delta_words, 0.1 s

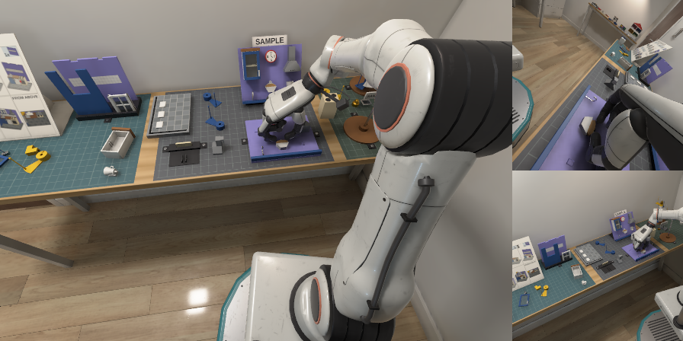R 79 568 511, 1 100 -1, -99 1 -14, 10, tips 24 43 155, 25 89 157, 9 61 105, -14 57 93, -30 56 84. Base. Camera 581, 0 83 56, 100 0 0

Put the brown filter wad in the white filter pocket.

R right 1 near 2 close 5t500503500i500495500m500500501r499500500l500500500 B500500500
